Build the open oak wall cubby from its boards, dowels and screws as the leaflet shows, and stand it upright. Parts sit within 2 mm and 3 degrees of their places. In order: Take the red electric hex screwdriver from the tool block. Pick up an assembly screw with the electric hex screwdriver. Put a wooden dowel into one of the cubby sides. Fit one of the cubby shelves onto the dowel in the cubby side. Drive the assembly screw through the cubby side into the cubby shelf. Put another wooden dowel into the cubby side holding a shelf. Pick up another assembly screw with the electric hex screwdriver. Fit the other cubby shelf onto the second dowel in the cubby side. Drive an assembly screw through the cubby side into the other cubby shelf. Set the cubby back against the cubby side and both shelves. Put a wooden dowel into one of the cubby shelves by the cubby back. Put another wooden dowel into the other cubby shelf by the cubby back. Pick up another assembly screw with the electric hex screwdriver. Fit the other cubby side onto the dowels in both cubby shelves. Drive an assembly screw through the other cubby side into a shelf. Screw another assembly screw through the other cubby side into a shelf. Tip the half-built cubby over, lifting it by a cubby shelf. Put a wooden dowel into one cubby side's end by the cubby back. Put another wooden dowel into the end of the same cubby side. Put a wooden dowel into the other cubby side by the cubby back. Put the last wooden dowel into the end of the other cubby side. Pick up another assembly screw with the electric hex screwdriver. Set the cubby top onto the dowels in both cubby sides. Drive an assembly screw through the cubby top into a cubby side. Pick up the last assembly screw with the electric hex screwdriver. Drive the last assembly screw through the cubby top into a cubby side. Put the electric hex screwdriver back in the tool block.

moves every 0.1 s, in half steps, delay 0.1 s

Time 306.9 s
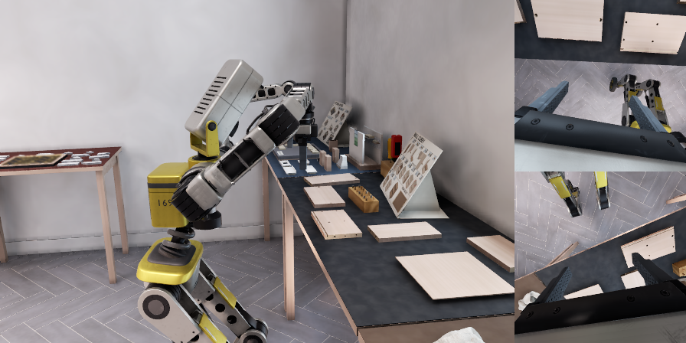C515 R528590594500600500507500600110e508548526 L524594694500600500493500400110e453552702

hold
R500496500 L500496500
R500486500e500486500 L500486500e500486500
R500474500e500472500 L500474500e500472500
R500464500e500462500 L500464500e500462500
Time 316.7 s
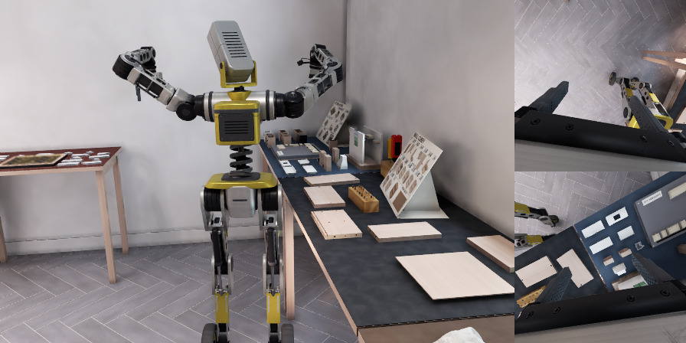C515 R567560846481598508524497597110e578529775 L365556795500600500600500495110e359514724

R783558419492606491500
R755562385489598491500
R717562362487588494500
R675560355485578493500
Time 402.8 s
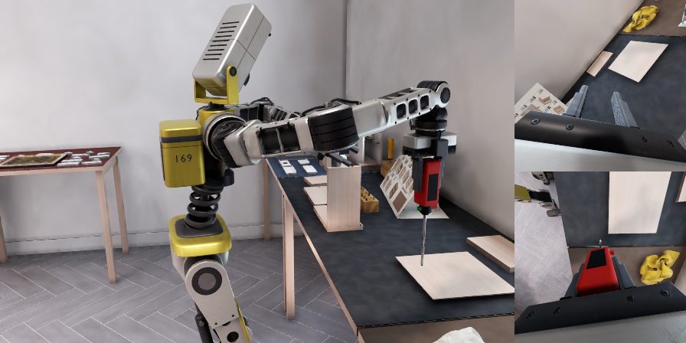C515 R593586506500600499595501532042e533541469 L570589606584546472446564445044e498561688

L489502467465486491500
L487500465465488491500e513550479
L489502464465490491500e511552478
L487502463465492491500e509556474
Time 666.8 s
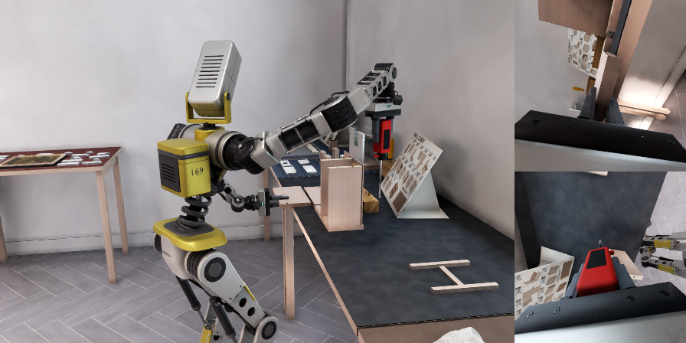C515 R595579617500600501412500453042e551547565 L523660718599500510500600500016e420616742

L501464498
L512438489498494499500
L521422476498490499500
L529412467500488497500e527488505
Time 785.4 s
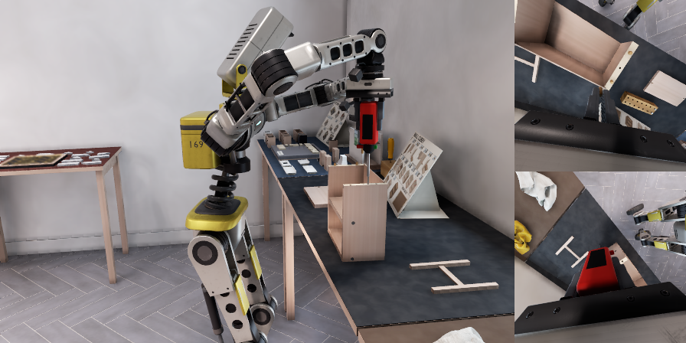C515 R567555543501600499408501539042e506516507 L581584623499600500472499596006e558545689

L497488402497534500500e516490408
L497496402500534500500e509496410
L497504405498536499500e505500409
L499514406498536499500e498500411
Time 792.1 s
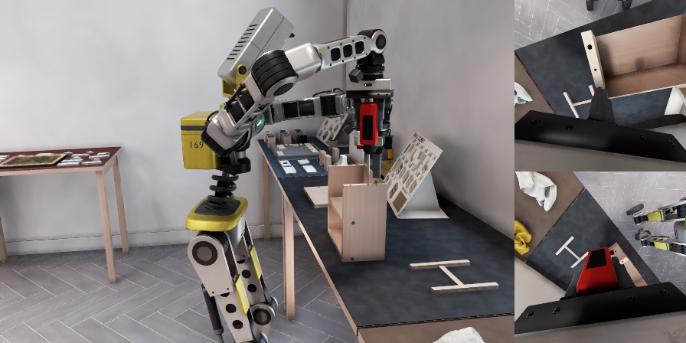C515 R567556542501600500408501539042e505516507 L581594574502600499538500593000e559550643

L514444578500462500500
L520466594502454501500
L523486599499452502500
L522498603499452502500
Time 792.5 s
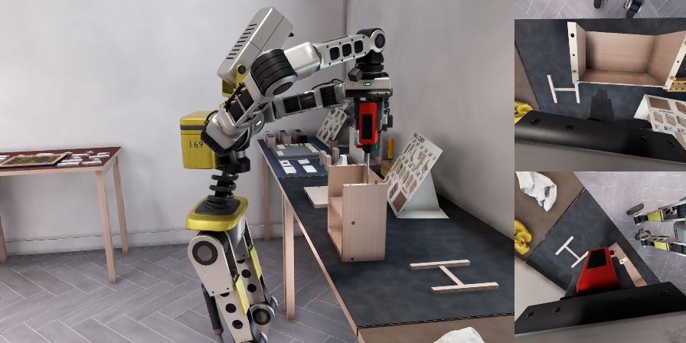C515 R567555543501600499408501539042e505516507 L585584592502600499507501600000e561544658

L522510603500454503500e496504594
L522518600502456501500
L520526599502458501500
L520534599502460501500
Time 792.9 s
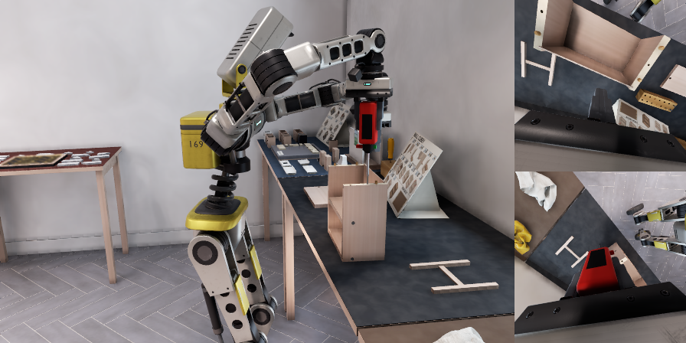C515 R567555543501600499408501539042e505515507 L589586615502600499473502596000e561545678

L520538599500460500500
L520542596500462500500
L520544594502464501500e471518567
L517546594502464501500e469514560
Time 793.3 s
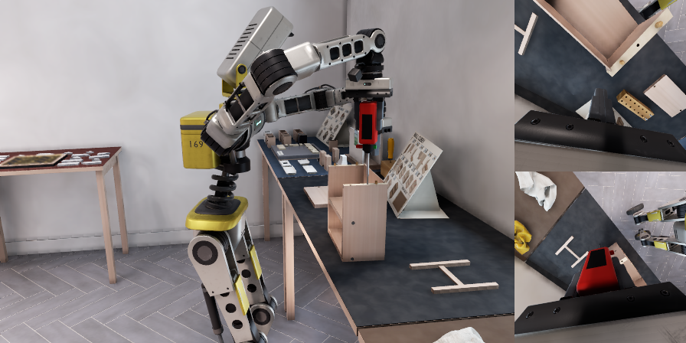C515 R567555543501600499408501539042e505516507 L594595637501600499445501584000e556551696

Re499498502 L517548591500464500500
L517550591500464500522
L517552591500466500500
L515554592500466500500
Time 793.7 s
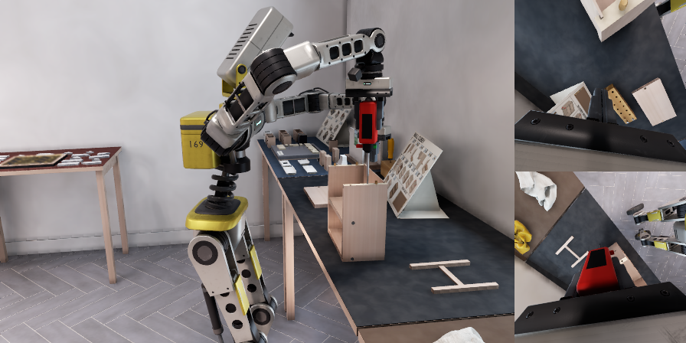C515 R567555543501600499408501539042e505515507 L598606657501600499424501565016e549554709

L515554590500466500500
L512554590500466500500
L511556589500466500500
L511556589500466500500
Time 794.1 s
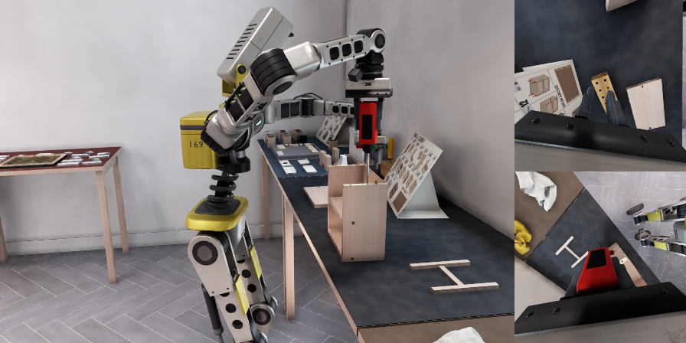C515 R567555543501600499408501539042e505515507 L601618678501600499410501543022e542559718

L511556589502468501500
L508556589502468501500
L505556589500466500500
L504554590500466500500
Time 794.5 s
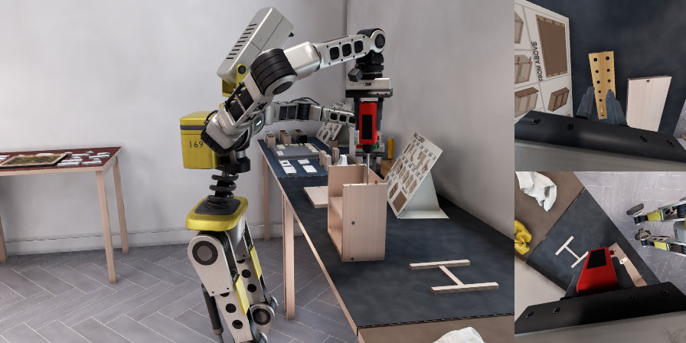C515 R567555543501600499408501539042e505515507 L603631697500600500402500519022e537564722

L499550587500468500500e488508508
L495544583501470498500
L494530566501474498500
L493518544500482500500
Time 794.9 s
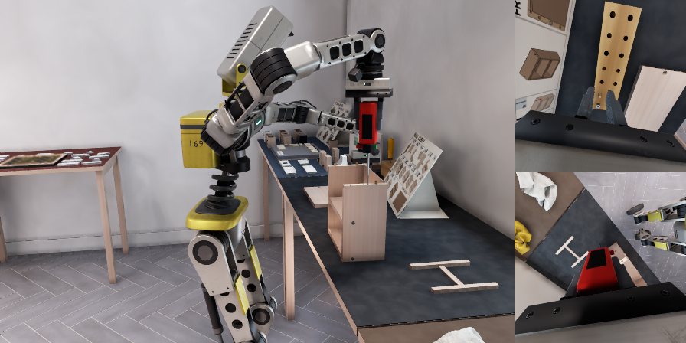C515 R567555543501600499408501539042e505515507 L603641716500600500400500495022e534566724

R500498500 L497508521
L498502506
hold
L500500500
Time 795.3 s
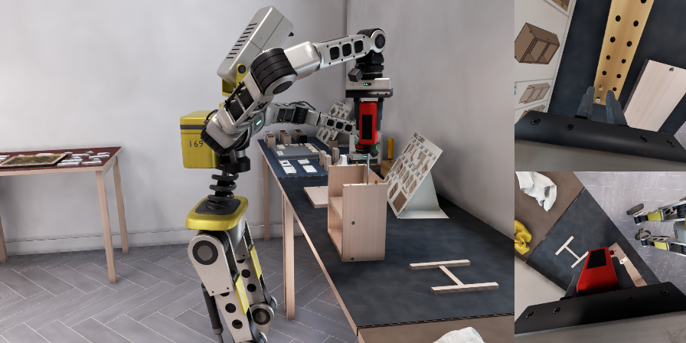C515 R567555543501600499408501539042e505515507 L602643720500600500401500489022e533567725

hold
L500502500500498500500
L497514500
L497526500
L499530502
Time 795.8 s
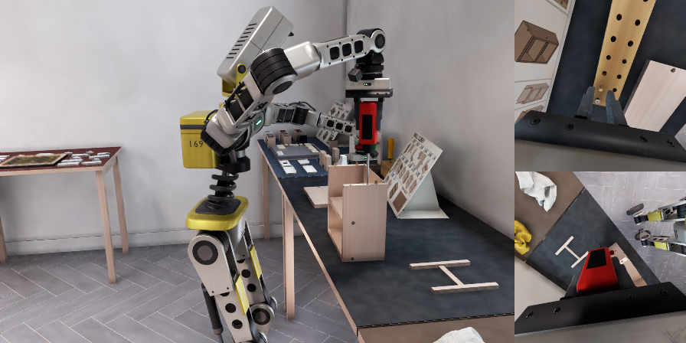C515 R567555543501600499408501539042e505515507 L602645720500600500401500488022e533568725

L500526500
L498514499
hold
hold
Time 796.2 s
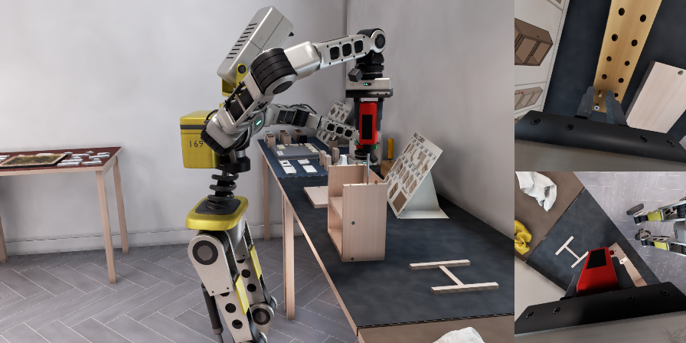C515 R567555543501600499408501539042e505515507 L602649720500600500401500488022e534570723

L502500501503500500478
hold
L500500500500500500500
hold
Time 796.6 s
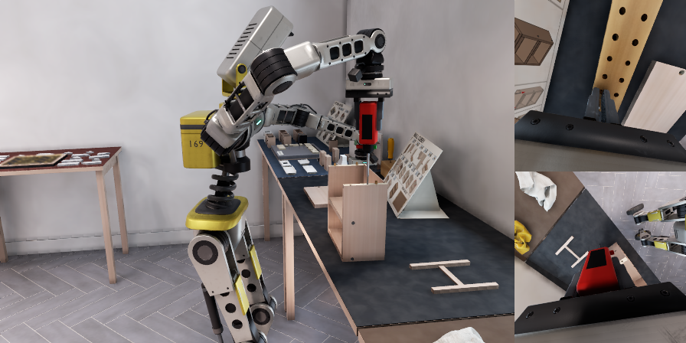C515 R567555543501600499408501539042e505515507 L602649720500600501401500488006e534570723

hold
hold
L500482500
L498462499
L498440496
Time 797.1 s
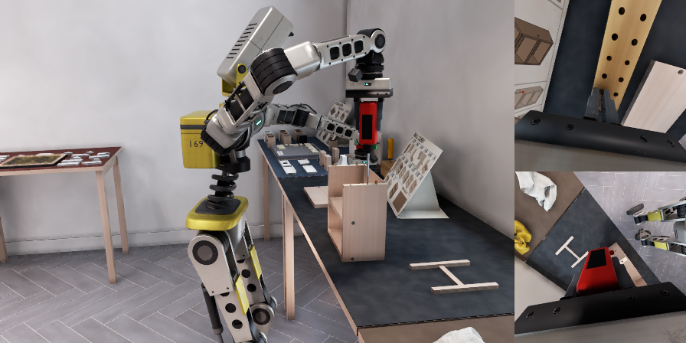C515 R567556543501600499408501539042e505515507 L602648720500600501401500488006e533569724

L496424489
L492412475
L489408461e487468512
L486412446e493468508
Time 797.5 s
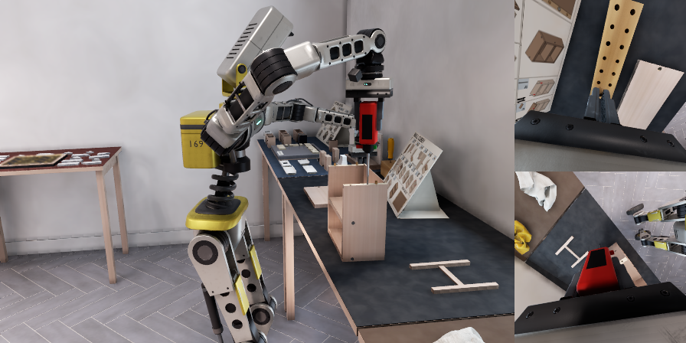C515 R567556543501600499408501539042e505515507 L601632718500600501401500488006e530564727

L482420435
L480430425
L477438419
L475444413
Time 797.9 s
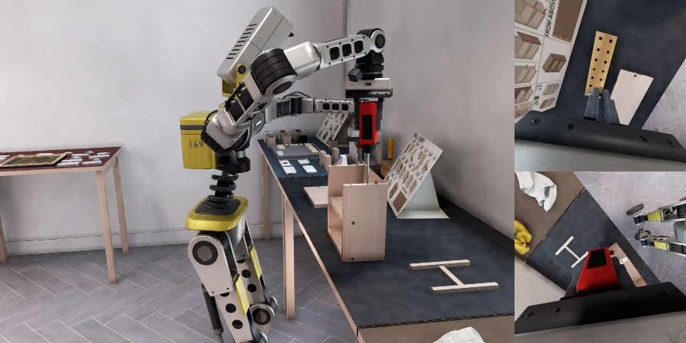C515 R567555543501600499408501539042e505515507 L597614704500600501401501488006e529559728

L475450410
L475456407
L476460405
L474464404e536484470
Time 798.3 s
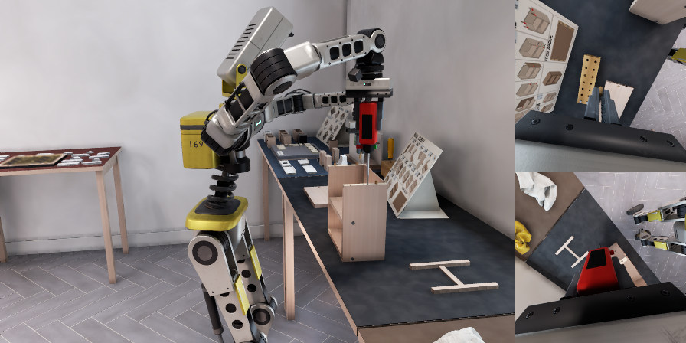C515 R567555543501600499408501539042e505515507 L591602684500600501401500488006e533556725

L473468403e537480466
L473472403e540480460
L473474403
L473476400
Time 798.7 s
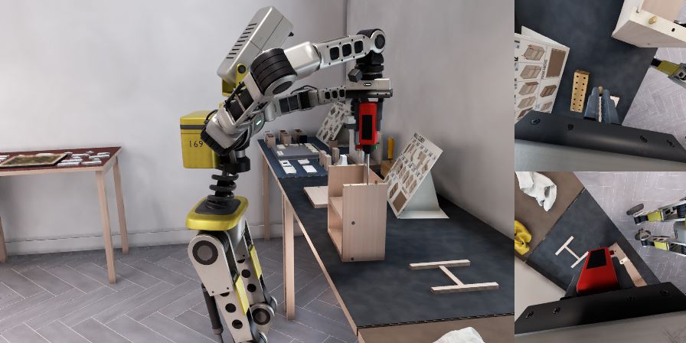C515 R567556543501600499408501539042e505515507 L586595662500600501401500488006e541552718

L473480400
L473482400
L474484398e540478429
L472486397
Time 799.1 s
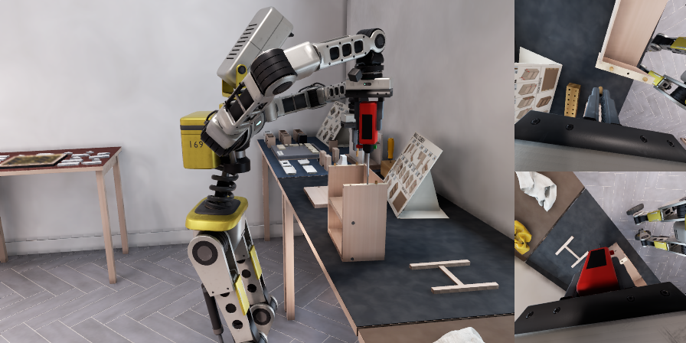C515 R567555543501600499408501539042e505515507 L579590640500600501401500488006e551549704

L474488398
L473492400
L473494400
L472496397
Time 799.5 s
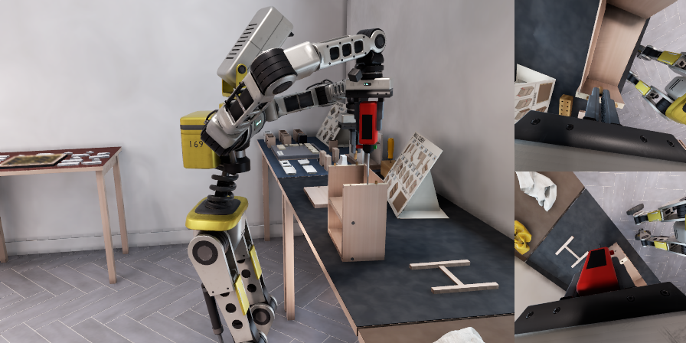C515 R567556543501600499408501539042e505515507 L573588617500600501401500488006e559545686

L472498397e510486406
L474504398e503488408
L476508400e498498404
L477514404e493504407
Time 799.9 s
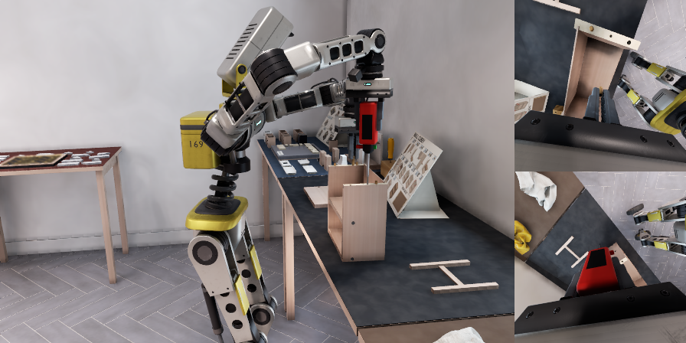C515 R567556543501600499408501539042e505515507 L567587594500600501401500488006e561543665

L479520411e488504416
L484522433
L491520458
L497512482
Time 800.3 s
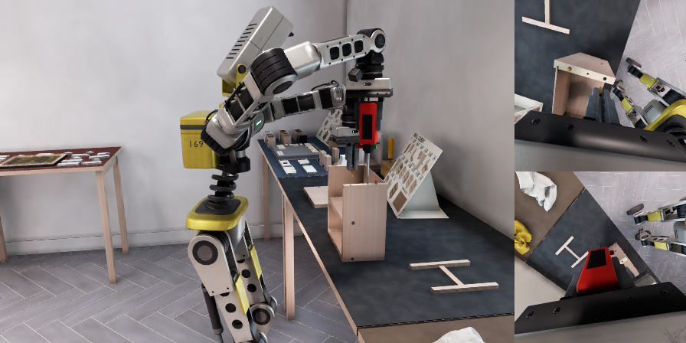C515 R567555543501600499408501539042e505515507 L563591575500600501401500488006e559544646

hold
hold
L499500502
hold
L500504500
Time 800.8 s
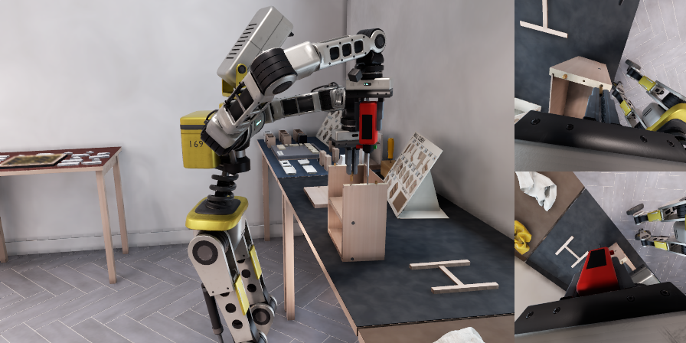C515 R567556543501600499408501539042e505515507 L562593573500600500401500488006e559545644

L497510500
L494516500
L496518502
L499518502
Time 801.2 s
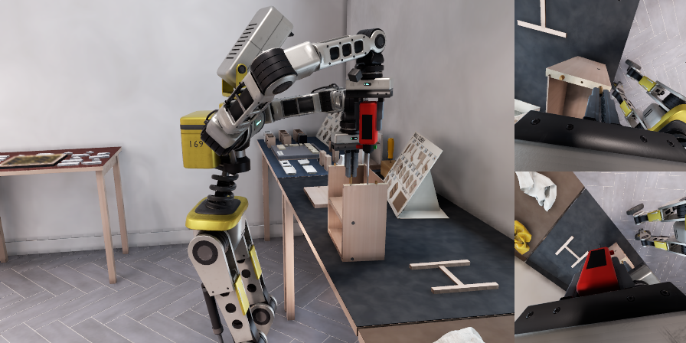C515 R567556543501600499408501539042e505515507 L561596573500600500401500488006e559546644

L500516500
L498514499
L498512499
hold
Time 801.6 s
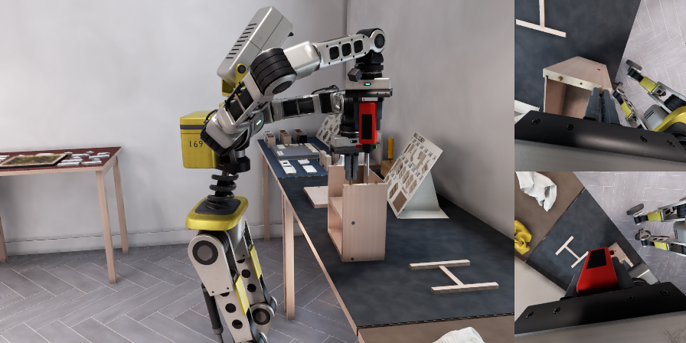C515 R567555543501600499408501539042e505515507 L562597573501600500401501488006e559547645

hold
hold
L500504500
L500500500500500500511
hold
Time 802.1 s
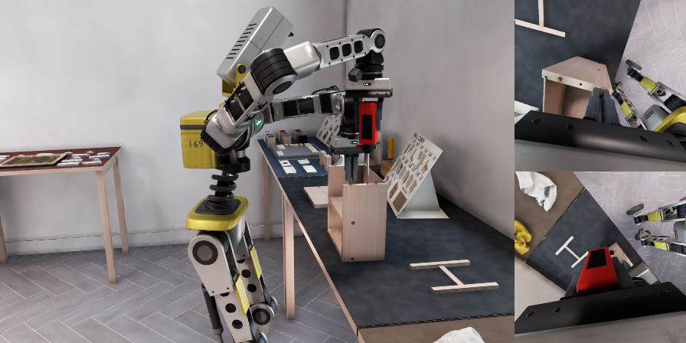C515 R567556543501600499408501539042e505515507 L562598573500600500401500488006e559548645

hold
hold
hold
L500492500
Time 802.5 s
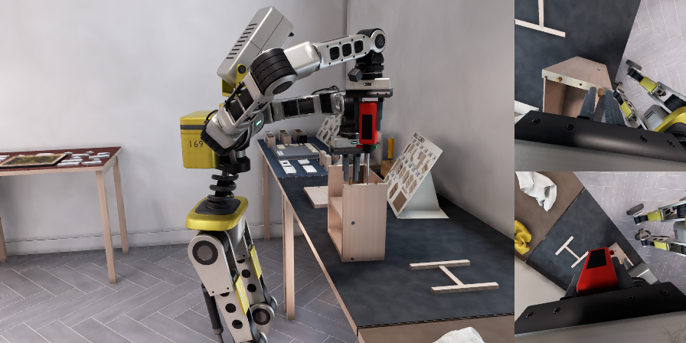C515 R567555543501600499408501539042e505515507 L562598573500600500401500488017e559548645

L500486500
L500482500
L500484500
L500490500
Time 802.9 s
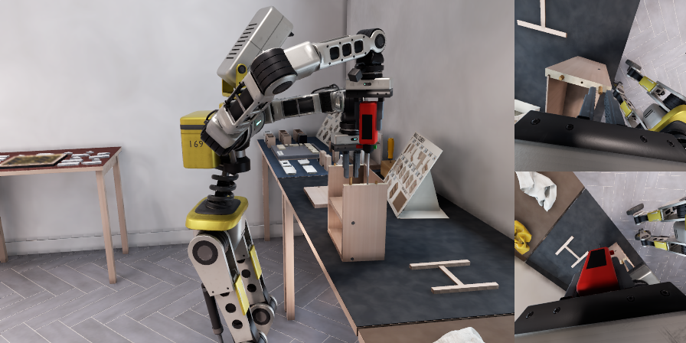C515 R567555543501600499408501539042e505515507 L562595573500600500401500488017e559547645

hold
L499500502499500502500
L499500502499500502483
hold
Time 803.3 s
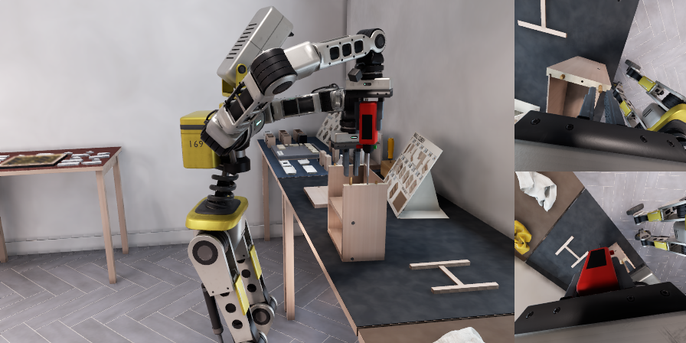C515 R567555543501600499408501539042e505515507 L562594573500600500401500488017e559546645

hold
hold
L500502500
L500512500
L500522500
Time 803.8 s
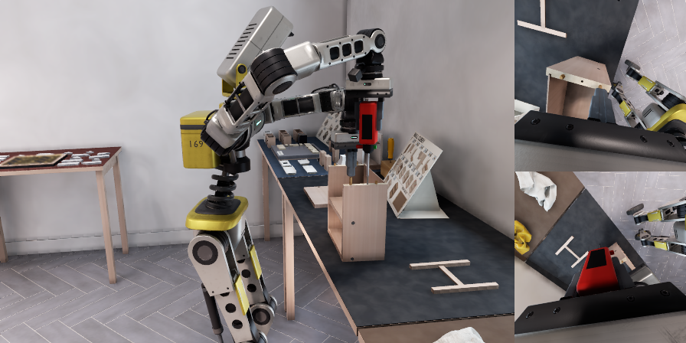C515 R567555543501600499408501539042e505515507 L562595573500600500401500488000e559546645

L500526500
L500536500
L500544500
L500546500
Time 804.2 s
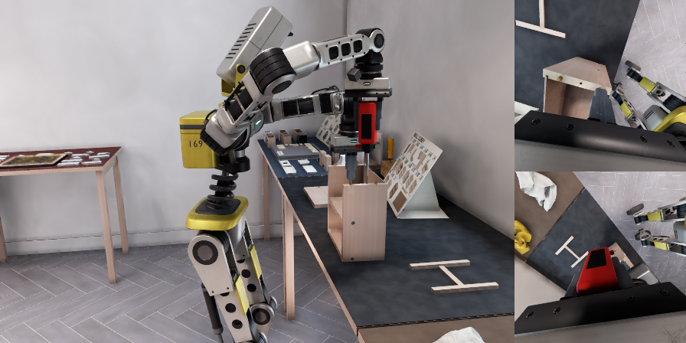C515 R566555543501600499408501539042e505515507 L561597573500600499401500488000e559548645

L500542500
L500540500
Le501512498
hold
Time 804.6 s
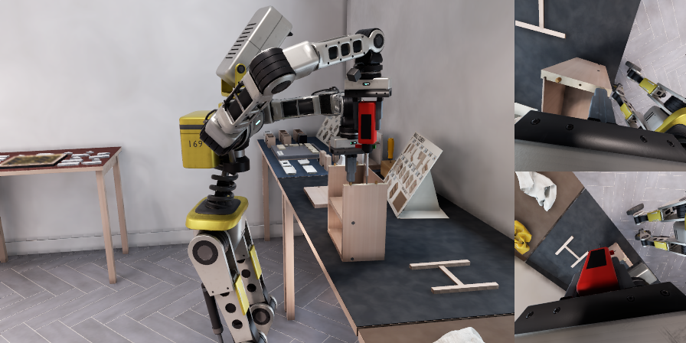C515 R566555543501600499408501539042e505515507 L562599573501600499401500488000e559549645

hold
hold
hold
L499542502
L499546502
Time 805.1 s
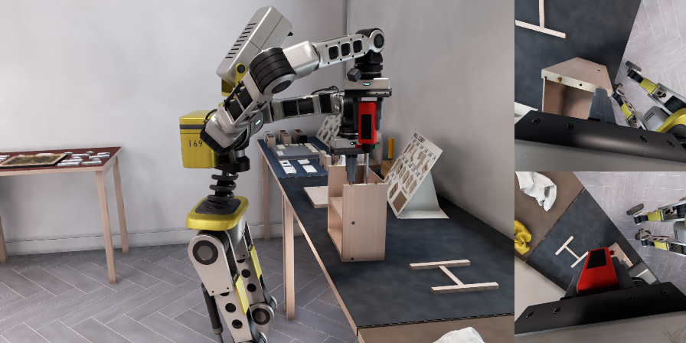C515 R566555543501600499408501539042e505515507 L562599573501600499401501488000e559548645

L498546499503500503500
hold
hold
hold
L500508500502500501500
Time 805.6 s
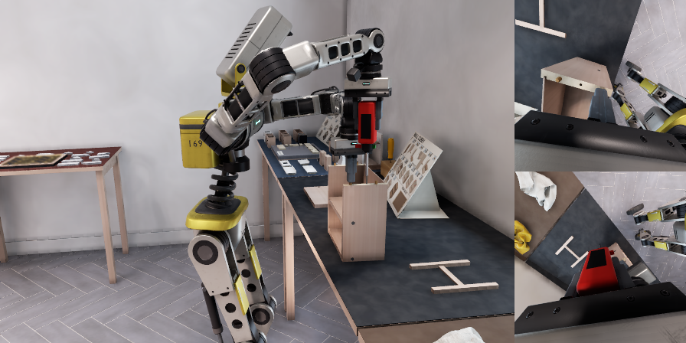C515 R566555543501600499408501539042e505515507 L562599573501600499401501488000e559548645

L500476500500500500500
L500458500
L497458500
L499476502
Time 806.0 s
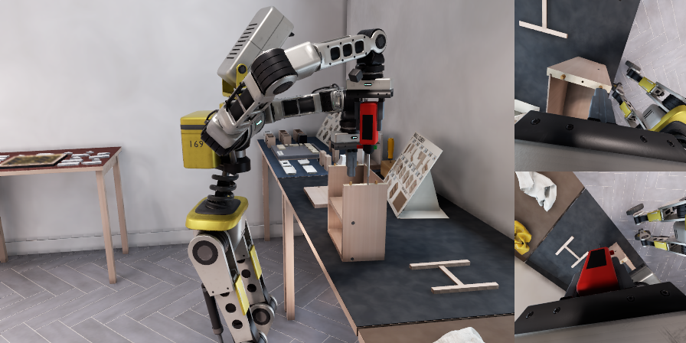C515 R567555543501600499408501539042e505515507 L562593573501600499401501488000e559546645

hold
hold
hold
B499500501
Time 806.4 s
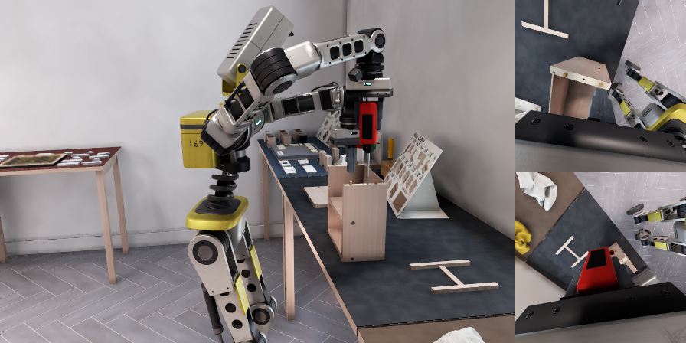C515 R567555543501600499408501539042e505515507 L562591573501600499401501488000e559545645

B493500507
B481500519
R497496503 B468499533
B456498545
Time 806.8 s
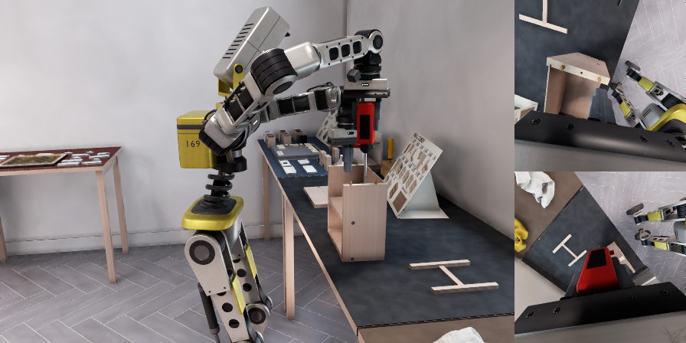C515 R565556547500600500407501536042e505515508 L558592578500600499401500484000e554545648

B447497554
R499498502 L499500502 B442497560
B440497563
R499498502 L499500502500498500500 B440497562
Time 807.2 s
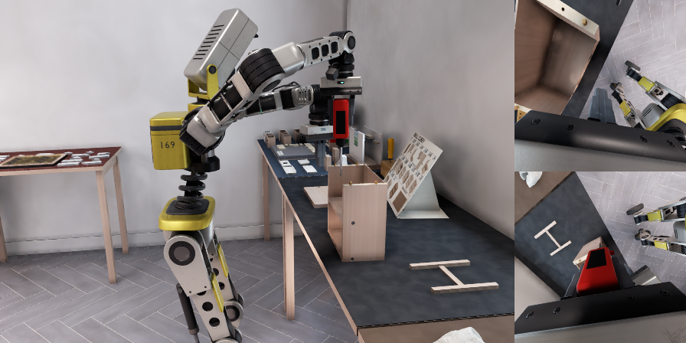C515 R550555567501600500402501519042e499515518 L539592596501600499406500467000e526545664

B443497558
B450497552
B459498543
L504502498 B470499531
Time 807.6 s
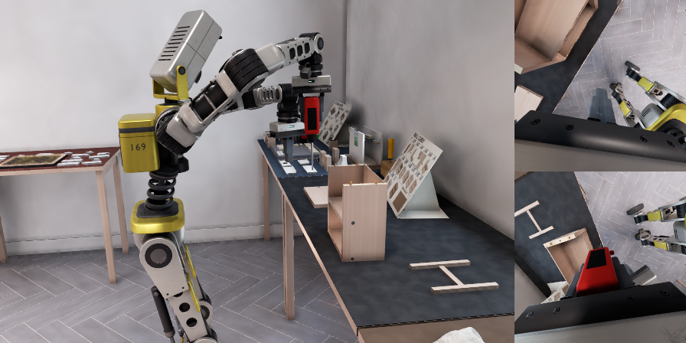C515 R532555585501600500400501502042e490515528 L516591611501600499413501450000e490545676

R503500497 B483499518
B497500508
L503502497500502500500 B510500507
R504502501 B522500515
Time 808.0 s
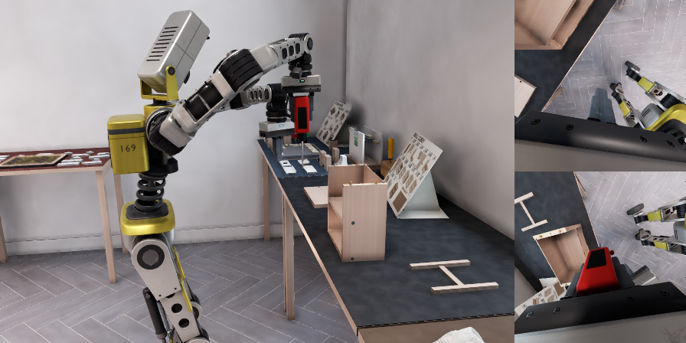C515 R528555589501600500400501497042e487515530 L510591614501600499416501446000e477545679

B532501527
R503500503 L505502504 B542502536
B551502543
R502500504 B557502548
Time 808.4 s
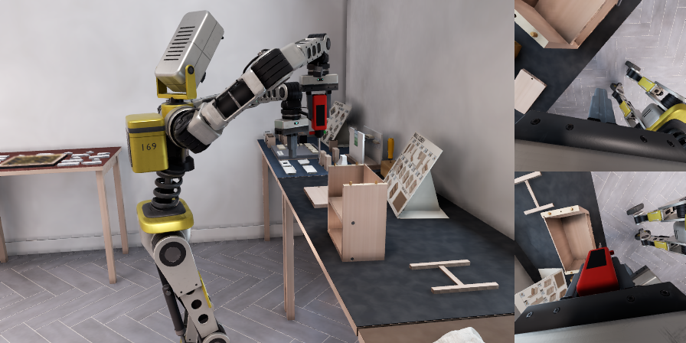C515 R544555604501600500401501488042e506515540 L525591628502600499420501440000e485545688

B561503552
R500498503 L499500502 B563503553
B563503553
B560503551
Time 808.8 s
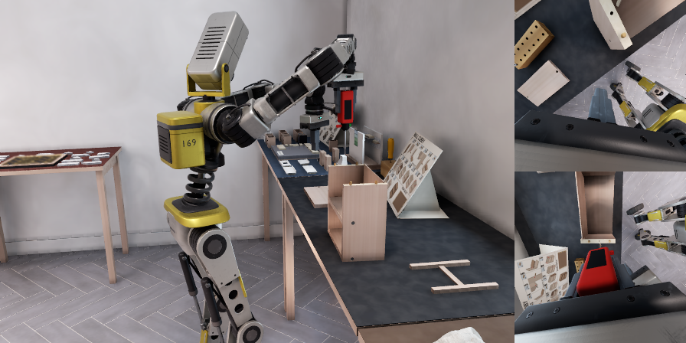C515 R570555636501600500404501472042e541515566 L547592656501600499431501428000e497545708

B555503546
B548502540
B539501533
B529501525
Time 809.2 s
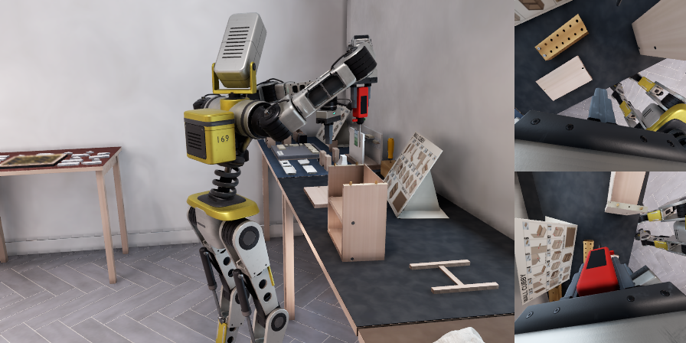C515 R587556666501600500409501459042e569515594 L561592683501600499442500419000e506545728

R497496495 B517501515
L498498496
hold
hold
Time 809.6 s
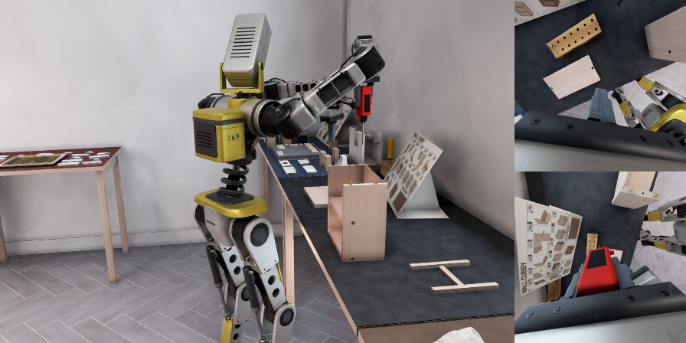C515 R591556674501600500410501456042e578515605 L565592690501600499445500417000e508545735

hold
L500502503
hold
hold
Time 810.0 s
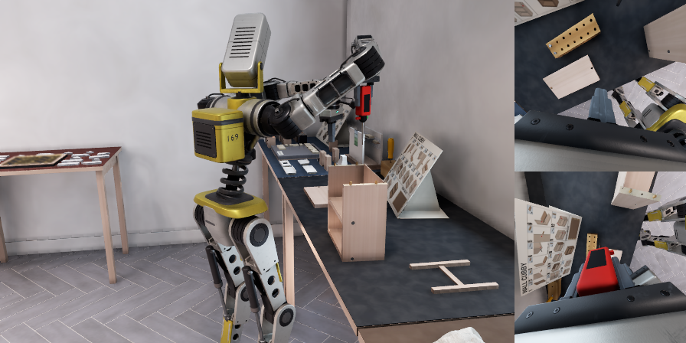C515 R591555674501600500410501456042e578515604 L564592690502600500445501417000e508545735

hold
R500500503 L497500503
R500510513500496500500 L487498512
R501524527500494500500 L475496523
R502542547500490500500 L458496543
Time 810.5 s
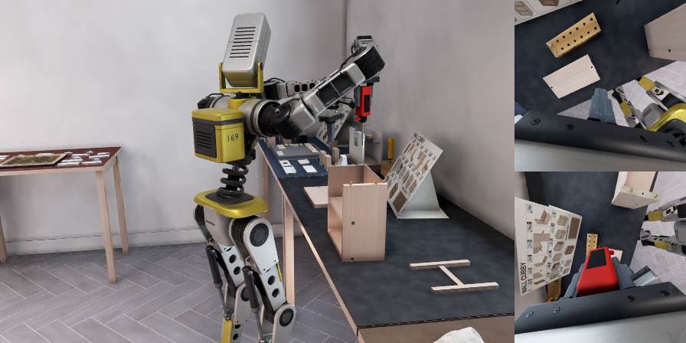C515 R591557675501600500411501455042e578515605 L563591691502600500445501417000e507545736

R503556564500486500500 L442496558
R503564574500482500500 L433494569
R503568576500482500500 L429492571e425498565
R504570575500482500500 L429492571e424498558
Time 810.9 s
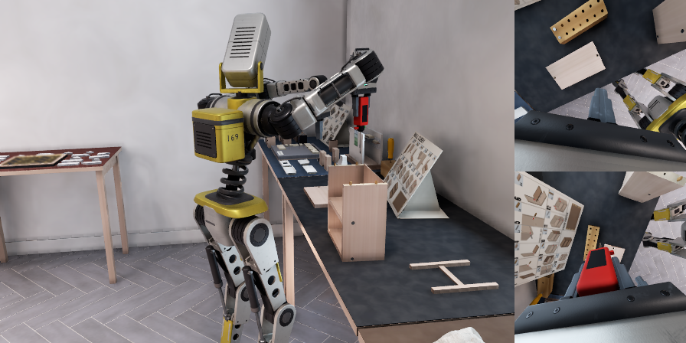C515 R591569688500600500416500446042e580519617 L551590703502600500445501417000e496546749

R503570574501482498500 L429492571e422502551
R503570576503482500500 L429494571e414504548
R503568576502482501500 L427494572
R504568575500482500500 L427492572
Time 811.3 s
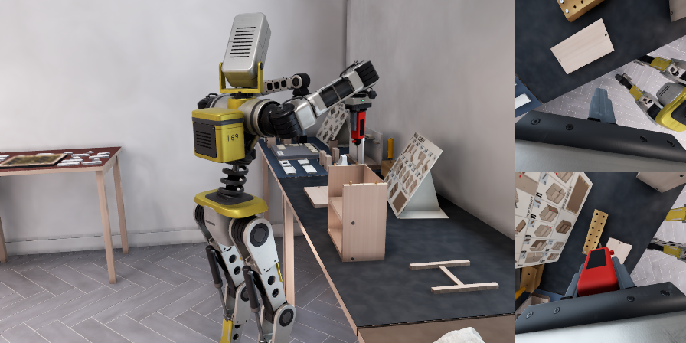C515 R592585705500600500424500435042e581527633 L536589719502600500445501417000e477546761

R504568575501482498500 L429492571
R504564572501484498500 L429492571
R505556562500486500500 L429492571
R502544541500490500500 L433494566
